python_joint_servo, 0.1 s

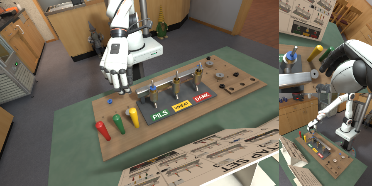R joints 19 2 120 -31 28 29, 580 -200 142, 1 1 -100, 81 -59 0, 31, tips 21 40 177, 33 93 178, 9 92 178, -14 57 94, -30 55 85. Torso joints 462. Base. Camera 1019 -262 518, -69 16 -70, 36 92 -14
arm.servo_j([0.338, 0.036, 2.086, -0.549, 0.492, 0.510])
arm.gripper.move(0.031)
arm.move_thumb(0.021, 0.040, 0.177)
arm.move_index(0.033, 0.093, 0.178)
arm.move_middle(0.009, 0.092, 0.178)
arm.move_ring(-0.014, 0.057, 0.094)
arm.move_little(-0.030, 0.055, 0.085)
torso.move(0.462)
base.move(0.000, 0.000, 0.000)

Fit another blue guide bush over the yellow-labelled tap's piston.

arm.servo_j([0.452, 0.040, 2.144, -0.306, 0.370, 0.211])
arm.move_ring(-0.014, 0.058, 0.093)
